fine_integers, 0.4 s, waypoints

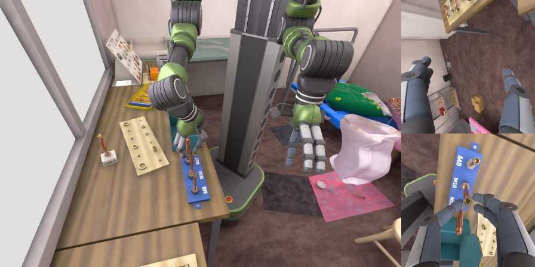R 446 91 143, 9 2 -100, 96 -28 8, 18, tips 0 -18 146, 12 17 146, -12 17 146. L 380 389 258, 62 35 -71, -61 -35 -71, 126, tips 0 75 145, 12 -74 147, -12 -74 147. Base. Camera 759 396 601, -58 -48 -65, -65 76 1
44564,9088,14263,24804,18553,1284,1817,0,-1834,14584,1151,1665,14639,-1152,1719,14625,37986,38900,25772,-20869,12101,-5030,12610,0,7518,14543,1151,-7408,14653,-1151,-7408,14653,0,0,0

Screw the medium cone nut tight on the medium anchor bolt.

45092,9179,14392,11111,29467,1295,1844,0,-1893,14581,1152,1720,14637,-1152,1771,14629,37980,38879,25782,-20923,12160,-5017,12610,0,7520,14542,1152,-7410,14652,-1151,-7410,14652,-10,-12,1
